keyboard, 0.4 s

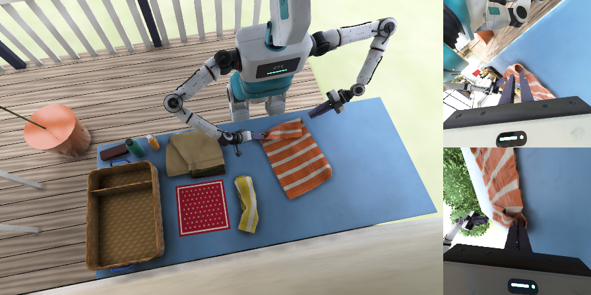R 186 1260 565, 77 57 28, -62 77 14, 3. L 475 1235 689, -82 50 -29, 58 69 -44, 13. Base. Camera 1296, -3 93 37, 100 3 0

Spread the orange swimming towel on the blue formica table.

R> x3 L> d1 r1 w5 k13 e8 l5
